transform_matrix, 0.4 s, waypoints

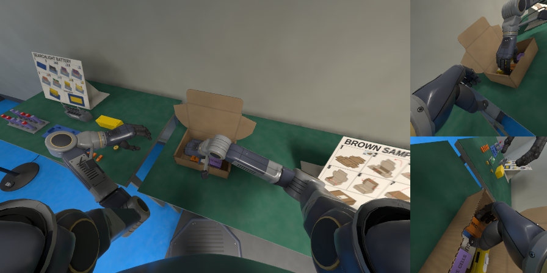R 443 44 49, 29 -9 -95, 30 95 0, 52, tips 16 13 124, 21 81 125, 4 80 125, -13 81 122, -27 82 109. L 440 264 165, 25 -34 -91, -54 72 -43, 50, tips 15 -14 125, 21 -79 125, 4 -79 125, -12 -80 122, -27 -82 109. Base. Head 0 53. Camera 108 1 645, 61 0 -80, 0 -100 0
right matrix: -0.908 0.304 0.289 0.443 0.289 0.953 -0.095 0.044 -0.304 -0.002 -0.953 0.049; gripper: 0.052; thumb: 0.016 0.013 0.124; index: 0.021 0.081 0.125; middle: 0.004 0.080 0.125; ring: -0.013 0.081 0.122; little: -0.027 0.082 0.109
left matrix: -0.800 -0.544 0.253 0.440 -0.600 0.723 -0.342 0.264 0.003 -0.425 -0.905 0.165; gripper: 0.050; thumb: 0.015 -0.014 0.125; index: 0.021 -0.079 0.125; middle: 0.004 -0.079 0.125; ring: -0.012 -0.080 0.122; little: -0.027 -0.082 0.109
base: 0.000 0.000 0.000
head: -0.002 0.918

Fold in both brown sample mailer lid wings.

right matrix: -0.901 0.247 0.355 0.434 0.232 0.969 -0.087 0.012 -0.366 0.004 -0.931 0.128; gripper: 0.050; thumb: 0.015 0.014 0.124; index: 0.021 0.080 0.125; middle: 0.004 0.079 0.125; ring: -0.013 0.080 0.122
left matrix: -0.800 -0.544 0.253 0.440 -0.600 0.723 -0.341 0.265 0.003 -0.425 -0.905 0.164; thumb: 0.015 -0.015 0.124; middle: 0.004 -0.080 0.125
head: -0.004 0.918
